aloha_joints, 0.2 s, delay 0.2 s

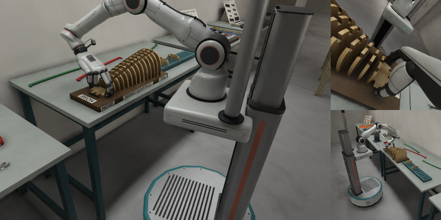R joints 2 58 64 -32 117 151, 613 -16 851, -1 0 -100, -97 24 1, 108, tips 22 2 177, 34 134 179, 9 129 178, -14 60 80, -31 59 72. Torso joints 553. Base. Camera -56 873 1381, 27 -81 -51, -93 -35 6
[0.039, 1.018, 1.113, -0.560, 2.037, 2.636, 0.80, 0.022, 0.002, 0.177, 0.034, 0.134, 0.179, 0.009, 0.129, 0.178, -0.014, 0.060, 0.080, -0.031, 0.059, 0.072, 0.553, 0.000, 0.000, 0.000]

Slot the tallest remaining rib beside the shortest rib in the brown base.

[0.006, 1.038, 1.078, -0.549, 2.055, 2.655, 0.69, 0.022, 0.013, 0.177, 0.033, 0.129, 0.179, 0.009, 0.124, 0.178, -0.015, 0.062, 0.079, -0.030, 0.059, 0.073, 0.553, 0.000, 0.000, 0.000]
